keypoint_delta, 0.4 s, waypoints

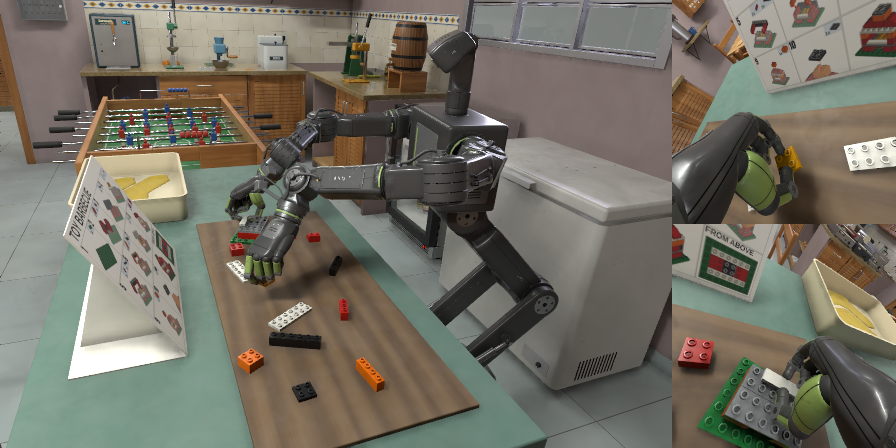R -229 540 1167, -2 100 -7, -100 -2 8, 4, tips 17 33 106, 18 60 108, 7 45 63, -10 43 56, -22 42 51. L -130 533 857, 0 100 1, 56 -1 83, 8, tips 17 -30 107, 18 -62 108, 6 -45 63, -11 -43 56, -22 -42 51. Base. Camera 581, 2 42 91, 100 -4 0

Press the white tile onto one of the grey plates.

R500503499495500500504501500t500504498i501494497m500500500r500500500l500500500 L500500500495500493504500506t500495497i501505497m500500501r500500500l500500500 B500500500
